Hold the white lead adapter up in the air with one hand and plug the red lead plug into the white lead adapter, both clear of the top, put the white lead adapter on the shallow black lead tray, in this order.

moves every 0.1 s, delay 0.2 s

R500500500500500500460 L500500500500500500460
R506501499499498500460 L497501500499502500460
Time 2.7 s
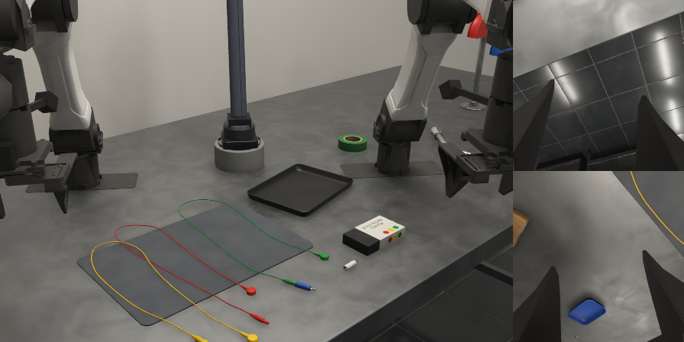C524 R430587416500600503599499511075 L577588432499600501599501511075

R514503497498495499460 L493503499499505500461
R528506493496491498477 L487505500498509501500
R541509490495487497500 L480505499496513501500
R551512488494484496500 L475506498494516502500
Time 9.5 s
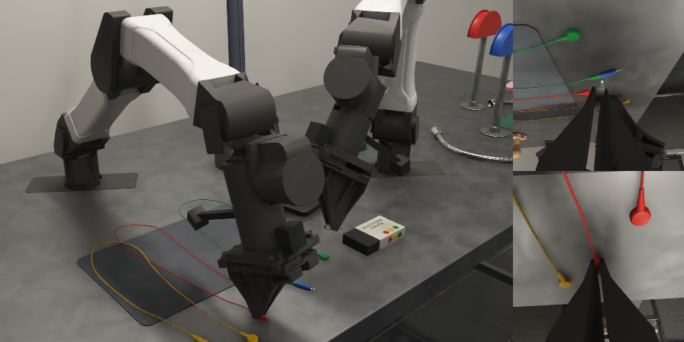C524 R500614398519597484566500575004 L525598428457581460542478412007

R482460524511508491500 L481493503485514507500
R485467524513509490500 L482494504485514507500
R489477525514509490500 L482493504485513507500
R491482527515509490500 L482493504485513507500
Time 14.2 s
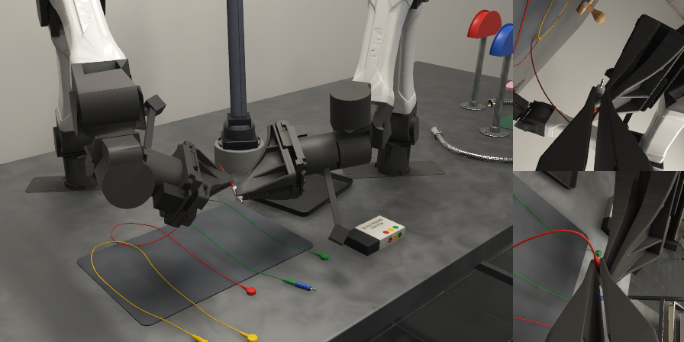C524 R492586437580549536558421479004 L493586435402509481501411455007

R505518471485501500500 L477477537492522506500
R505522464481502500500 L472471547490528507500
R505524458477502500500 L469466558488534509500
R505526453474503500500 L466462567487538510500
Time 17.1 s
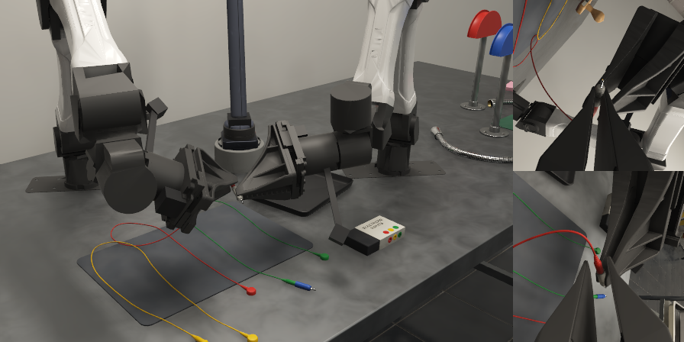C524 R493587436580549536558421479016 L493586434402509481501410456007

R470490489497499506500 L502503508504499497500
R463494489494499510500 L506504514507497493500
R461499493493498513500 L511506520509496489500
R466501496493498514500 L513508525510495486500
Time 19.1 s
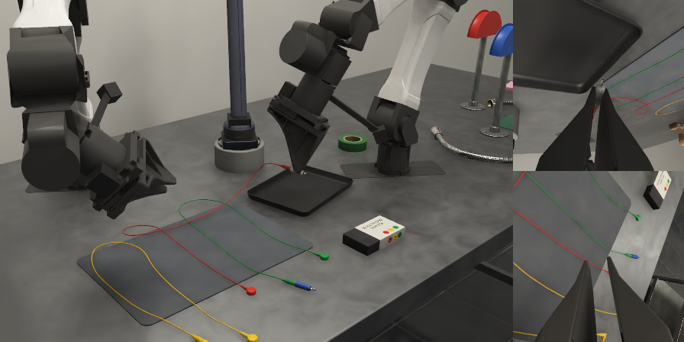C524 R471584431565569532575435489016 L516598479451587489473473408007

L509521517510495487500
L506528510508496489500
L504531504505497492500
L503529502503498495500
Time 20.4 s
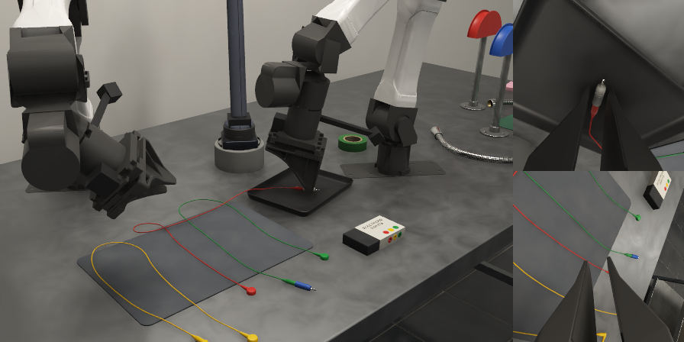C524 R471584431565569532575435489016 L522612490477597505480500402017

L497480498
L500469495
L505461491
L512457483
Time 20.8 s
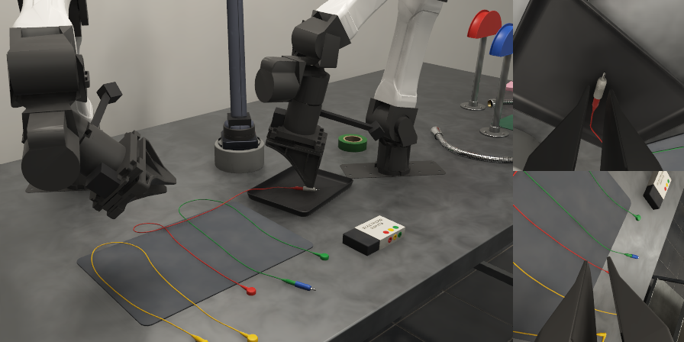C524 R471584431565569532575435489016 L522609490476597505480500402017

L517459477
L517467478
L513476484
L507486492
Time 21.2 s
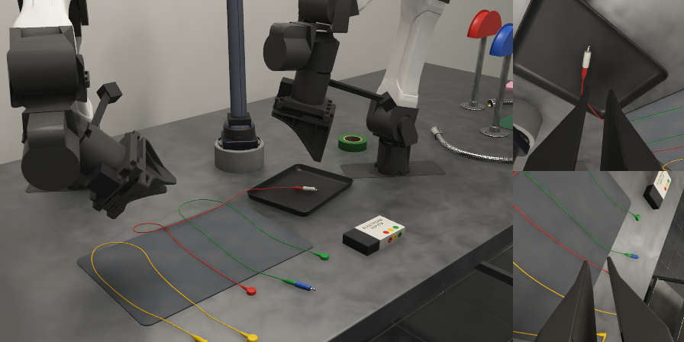C524 R471584431565569532575435489016 L525596485476597504480500402017

hold
hold
hold
hold
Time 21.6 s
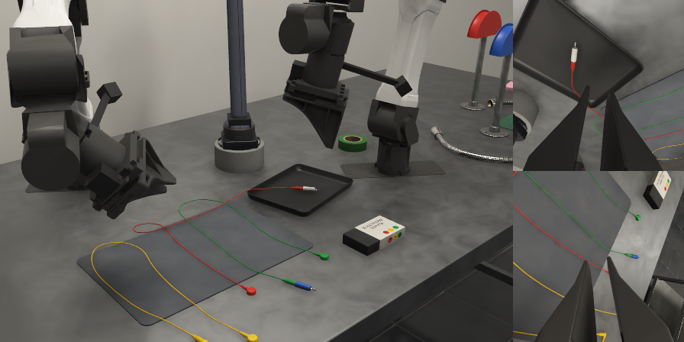C524 R471584431565569532575435489016 L529587479476597504480499402017

hold
hold
hold
hold
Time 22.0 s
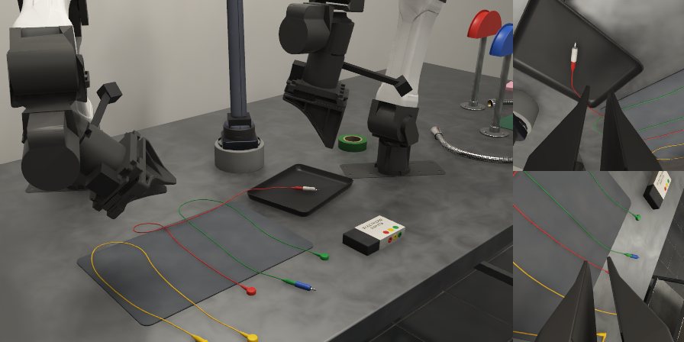C524 R471584431565569532575435489016 L529587479476597504480499402017

hold
hold
hold
hold
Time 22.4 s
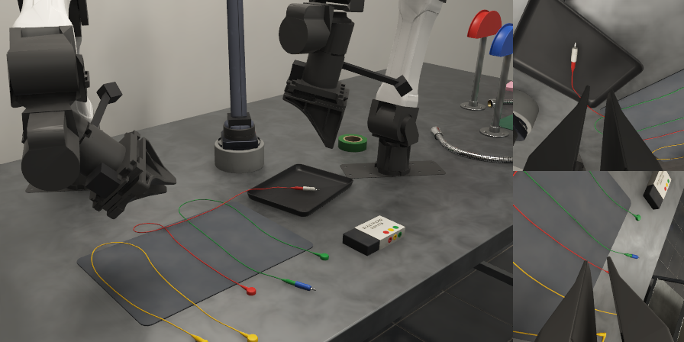C524 R471584431565569532575435489016 L529587479476597504480499402017

done
